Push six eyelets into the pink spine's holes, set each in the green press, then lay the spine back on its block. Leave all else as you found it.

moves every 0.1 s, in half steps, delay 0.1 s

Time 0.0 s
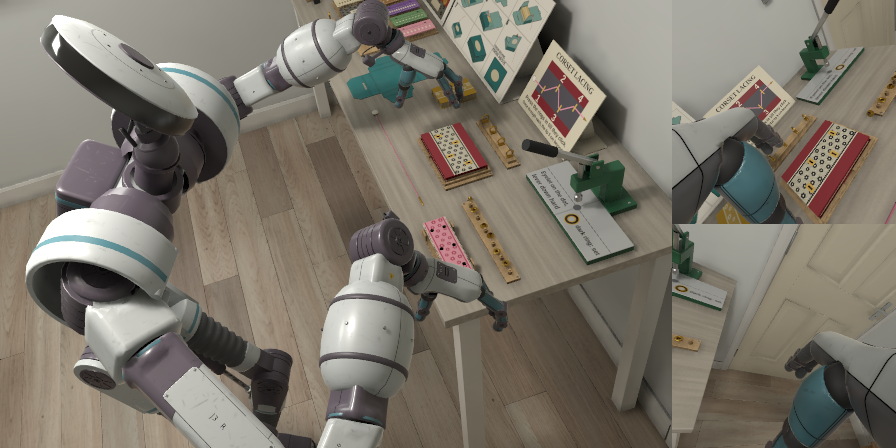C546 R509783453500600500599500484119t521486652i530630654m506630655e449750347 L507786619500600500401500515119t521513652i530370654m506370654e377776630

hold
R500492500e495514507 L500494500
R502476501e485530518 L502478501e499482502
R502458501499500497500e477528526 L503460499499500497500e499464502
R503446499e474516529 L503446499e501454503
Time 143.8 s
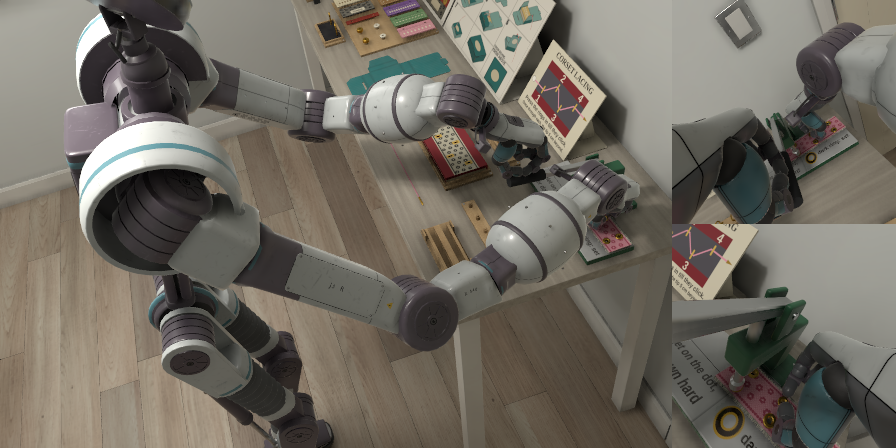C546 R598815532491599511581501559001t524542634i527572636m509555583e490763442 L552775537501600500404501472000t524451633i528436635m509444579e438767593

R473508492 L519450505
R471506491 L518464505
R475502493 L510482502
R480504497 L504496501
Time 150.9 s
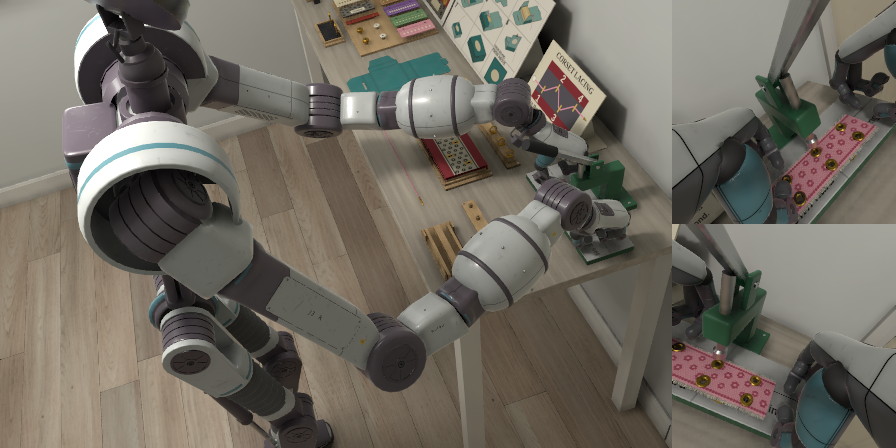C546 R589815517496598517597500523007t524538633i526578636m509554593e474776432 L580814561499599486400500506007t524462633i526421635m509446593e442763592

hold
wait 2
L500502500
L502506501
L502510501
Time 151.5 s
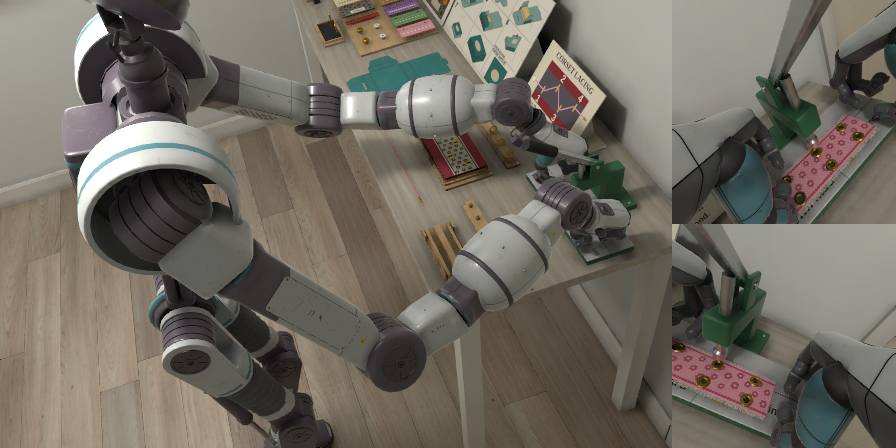C546 R589815517496598517597500523007t524538633i526578636m509554593e474776432 L580814561499599486400500506007t524462633i526421635m509446593e442763592

L503510499
L500510500
L500508500
L500508500
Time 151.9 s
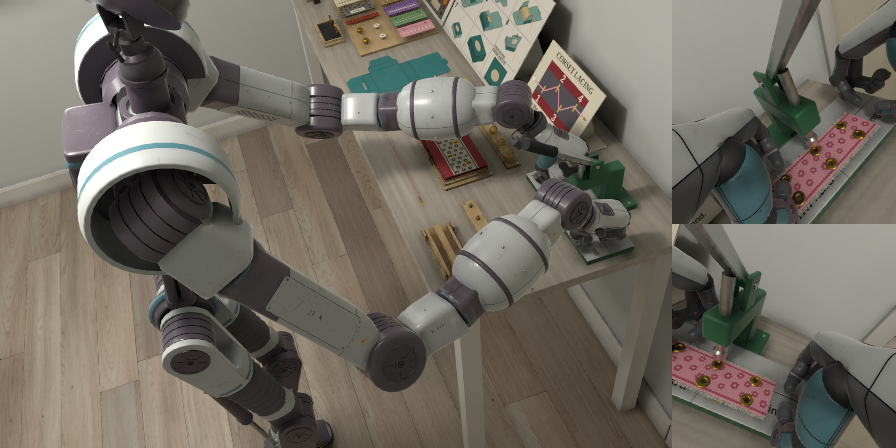C546 R589815517496598517597500523007t524538633i526578636m509554593e474776432 L581816561499599486400500506007t524462633i526421635m509446593e443764592

hold
L500504500t500497500i500503500
Lt500495500i501505500
hold
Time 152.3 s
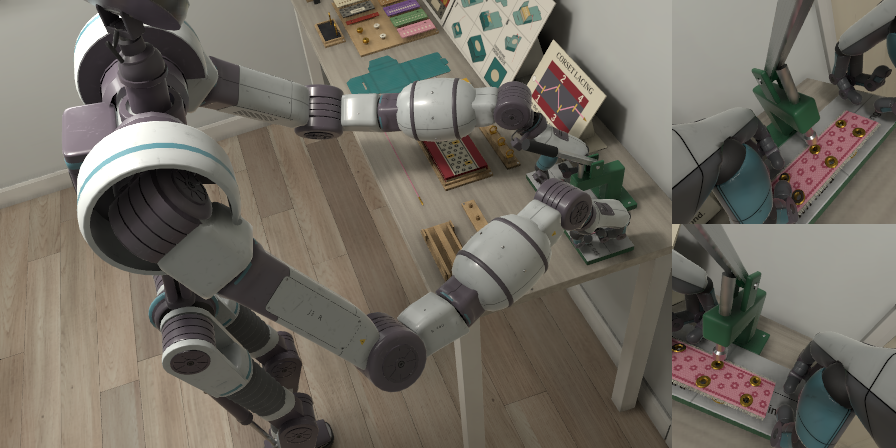C546 R589815517496598517597500523007t524538633i526578636m509554593e474776432 L581816561499599486400500506005t524460633i526423635m509446593e443764591

L500502500t500502500i501505500
L500502500i500505500
Li500505500
Lt500500501i499500500
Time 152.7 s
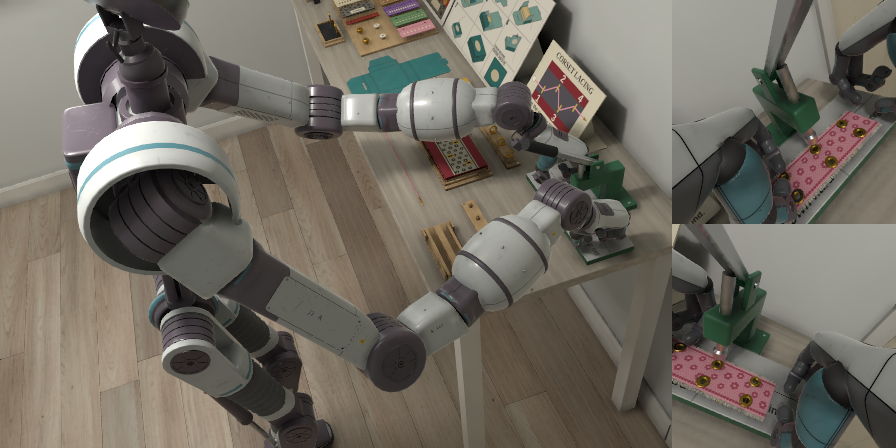C546 R589815517496598517597500523007t524538633i526578636m509554593e474776432 L581816561499599486400500506002t524460632i527429635m509446593e443764591

Lt500496499i500502498m500500498
L498500499t500492498i501505497m500501496
Lt501490497i502508496
Lt501491497m500500496
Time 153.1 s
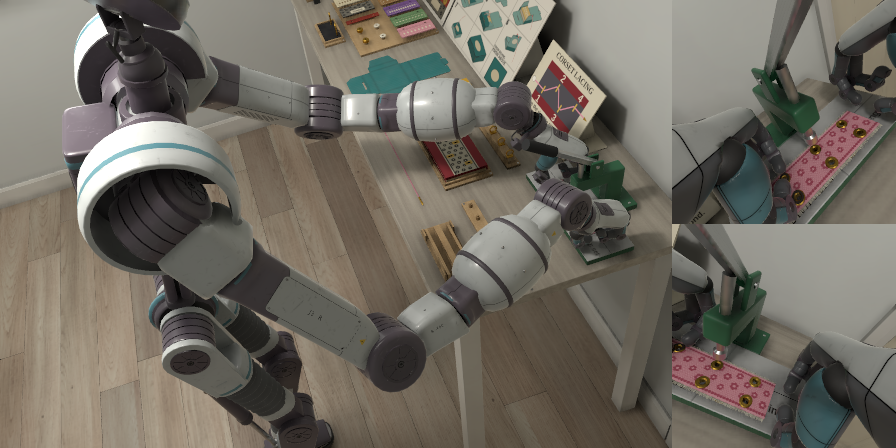C546 R589815517496598517597500523007t524538633i526578636m509554593e474776432 L581816561499599486400500506001t524459633i527429635m509446590e443764592

Lt501493498i501507497m500500496
L500502500t500496499i500505498m500500496
Lm500500496
Lm500500496
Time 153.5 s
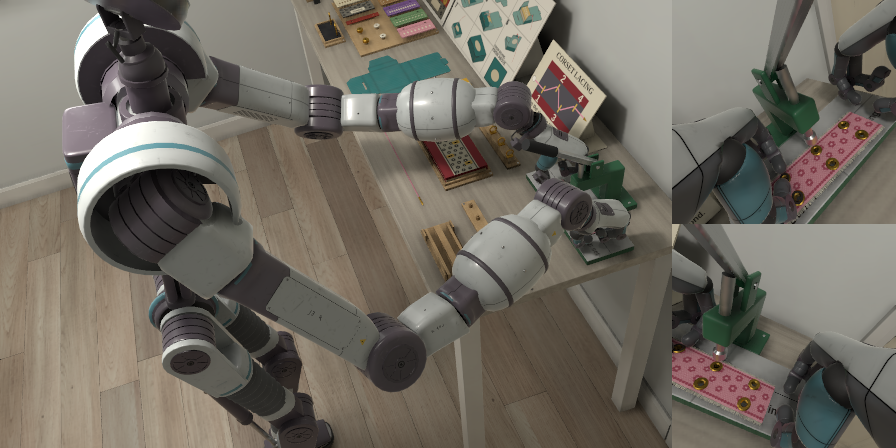C546 R589815517496598517597500523007t524538633i526578636m509554593e474776432 L581816561499599486400500506001t524459633i527429636m509446585e443764591

R496496499t500502500i500497500 Lt501494497i501507496m500500496
R488480493t501505500i501495500 L503502499500496500500t501493497m500500497
R479460488i501495500 L504502500500494500500t502492497i502509496m500499497
R471436487498500499500t500504500i501495500 Lt502491496i502509495
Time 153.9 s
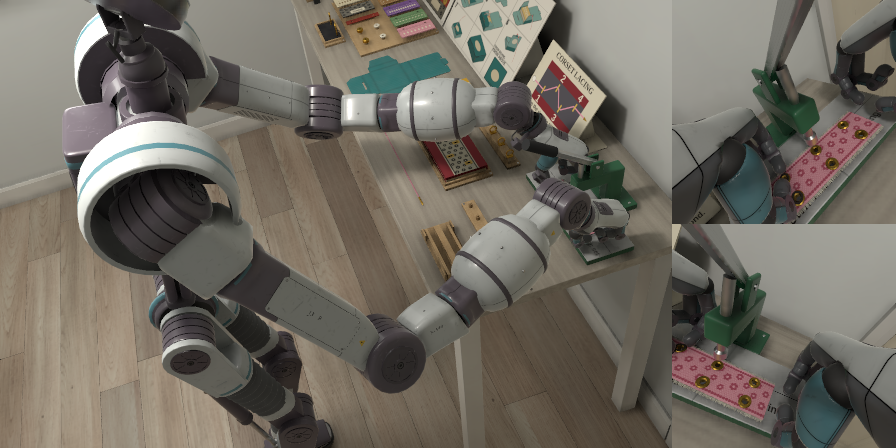C546 R588813516496598517597500523004t524540633i526576636m509554593e474777431 L581816561499599486400500505001t524459633i527429636m509446581e443764591

R468420490496498500500t500503500i501495500 Lt502490496i502510495m500498498
R466408494494498500500i500495500
R467402498492498499500t500503500i500495500 Lt501492497i501508496
R468400501492498499500t500504500i500496500 Lt501495498i501505497
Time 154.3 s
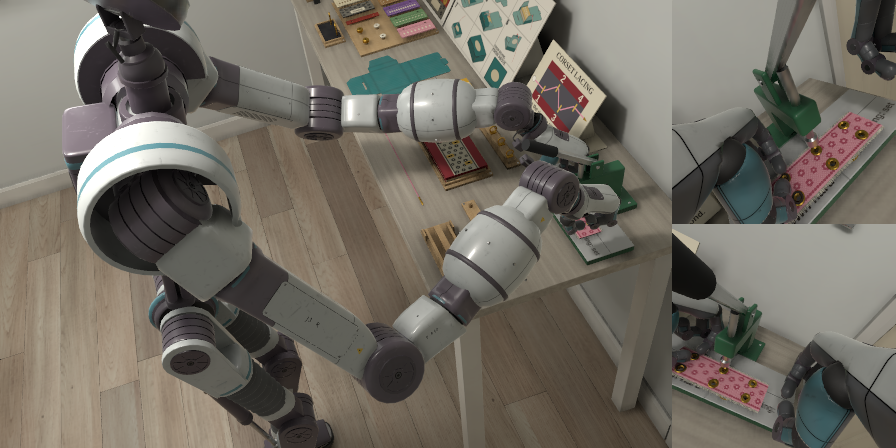C546 R580795514497599514597500523000t524545634i527569636m509554593e474776426 L581816561499599486400500503002t524459633i527429636m509444578e443764591

R468400499489498500500t500504500e532476495
R468400499489498500500t500505500 L500502500
R468398499491498501500t500501499i500498499
R468400499491498501500t500502498i501496498m500500498 Lt501494498i501506497
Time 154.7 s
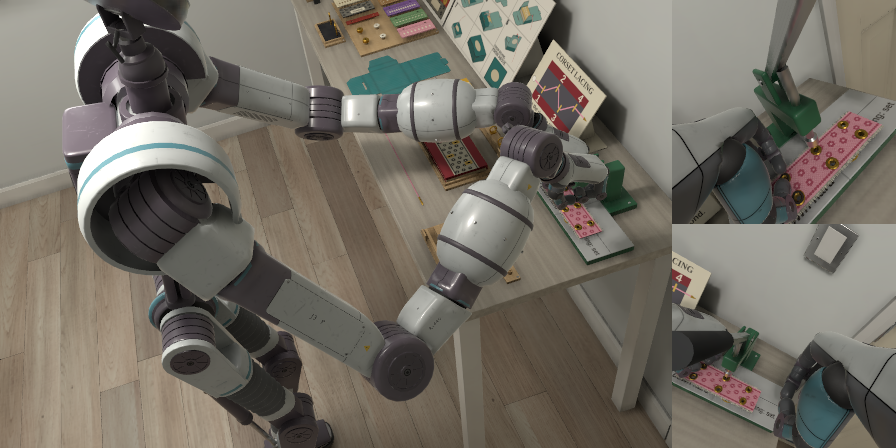C546 R573774513499600507597500525000t524549634i528566636m509554593e480771425 L581816561499599486400500503002t524459633i527429636m509444578e443764591

R470402501492498499500i501497498m500500496 Lt501495498i501505497
R471414515492498499500
R472432534493498502500i500498499m500500496
R477456562495498502500m500500497
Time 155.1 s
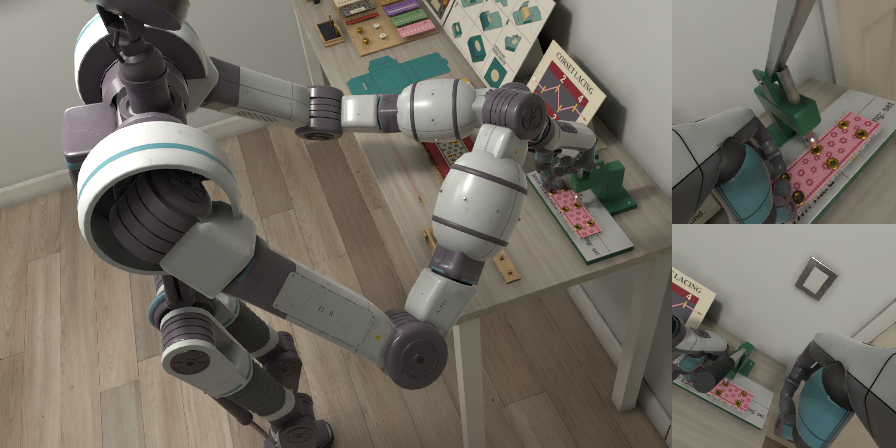C546 R566755515500600502597500526000t524549633i528565635m509554589e486766430 L581816561499599486400500503002t524459633i528429636m509444578e443764591

R482476581m500500497 Li500505498
R483490590498500499500e524478556
R485498584e531468531 Lt501494498i501506497
R491510557t500501499e520478514 Lt501493497
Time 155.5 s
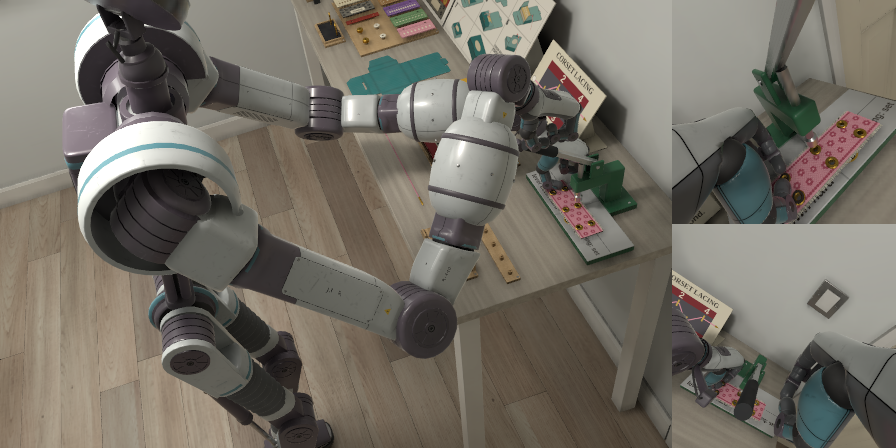C546 R562751531499600500596501527000t524549633i528565635m509554586e492761441 L581816561499599486400500503002t524459633i527429636m509444578e443764591

R496516528 Lt501492497i502508496
R498512510 Lt501493497i501507496
Ri500499499 Lt501492497i501508496
Lt501491496i501509495
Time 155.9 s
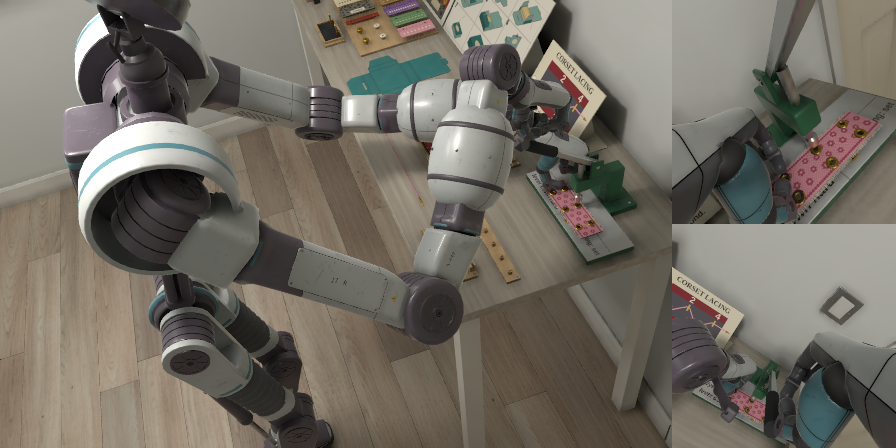C546 R561753537499600500596501527000t524548633i528565635m509554586e492760442 L581816561499599486400500503002t525459633i527429636m509444578e443764591

Lt500493497i501507496
R500506500 Lt500495498i501505497
R499516502 L500500500500504500500t500494498i501506497
R496528500 L500500500500506500500t501495498i501505497
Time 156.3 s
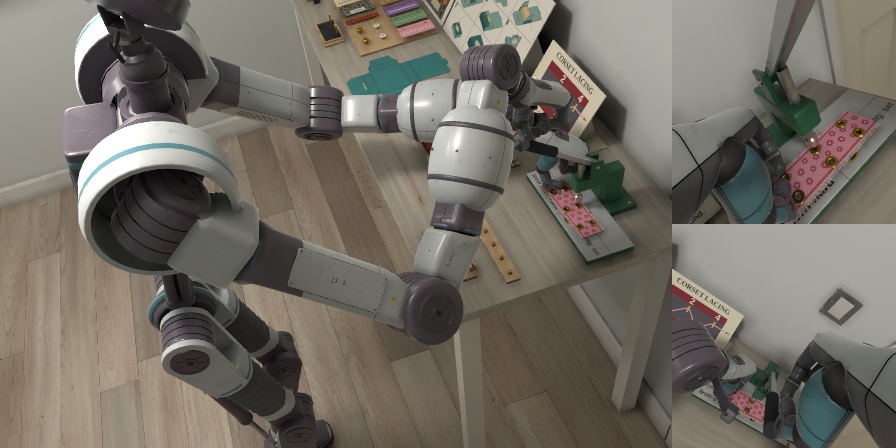C546 R561754537500600500596500527000t524548633i528565635m509554586e492761442 L581816561499599486400500504002t524459633i527429636m509444578e443764591

R484538496
R474548494t500502499i500498499
R467560492
R467570492
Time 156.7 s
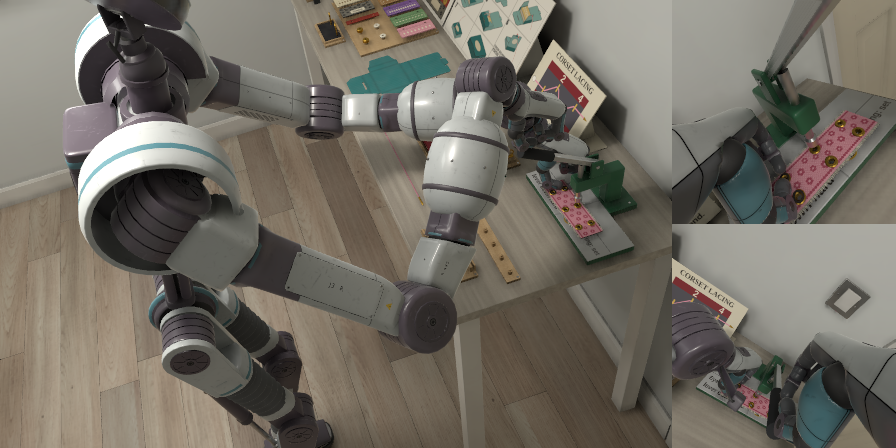C546 R557762536499600500596500526000t524548633i528565635m509554586e486766439 L581816561499599486400500506002t525459633i527429636m509444578e443764591

R471574493
R479568494
R487554495t501501500
R493540497i500499500
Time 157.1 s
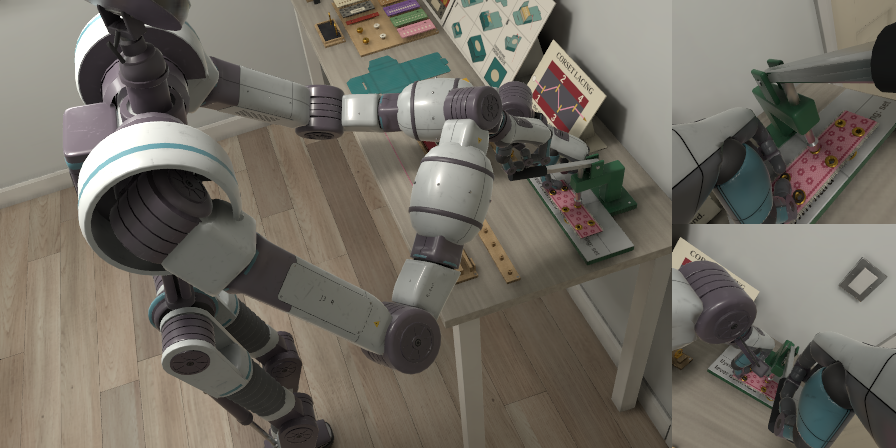C546 R552776535500600500596500526000t524549632i528565635m509554586e479773434 L581816561499599486400500506002t525459633i527429636m509444578e443764591

R496526500t500501500
R497520501
R500516500t500502499i501497498e497500490
R500514500t501505498i501495497m500500498
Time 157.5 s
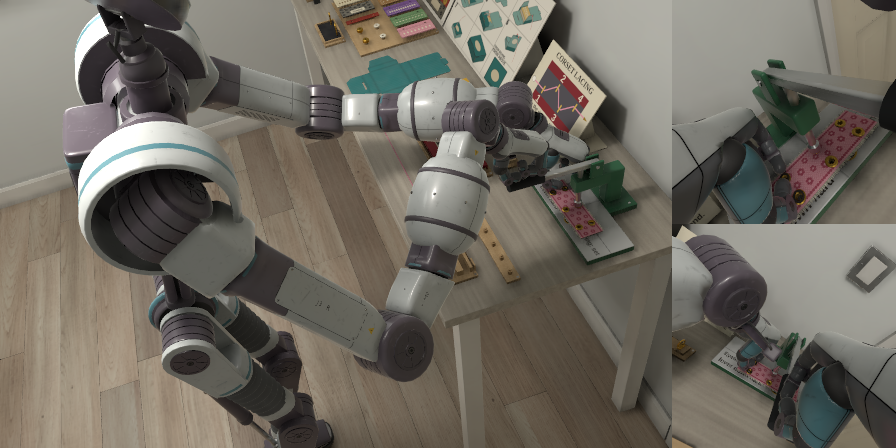C546 R551781535499600500596500526000t524548633i528565635m509554586e477774433 L581816561499599486400500506002t525459633i527429636m509444578e443764591

R500514500m500500496 L503500499
R498514499i501495498 L503502499
Rm500500497
Rm500501497
